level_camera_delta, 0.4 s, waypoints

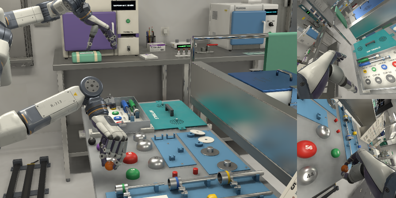R -113 476 938, -17 94 -29, 86 0 -51, 11, tips 15 28 124, 16 64 125, 7 44 65, -10 41 58, -21 41 53. L -204 232 1550, 0 100 0, -88 0 -47, 96, tips 15 12 123, 21 -106 124, 4 -106 125, -13 -107 122, -28 -104 102. Base. Camera 526, 0 29 96, 100 1 0

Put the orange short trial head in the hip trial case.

R517470577500471500489t501516495i502485495m500501498r499501499l500501499 L500500500
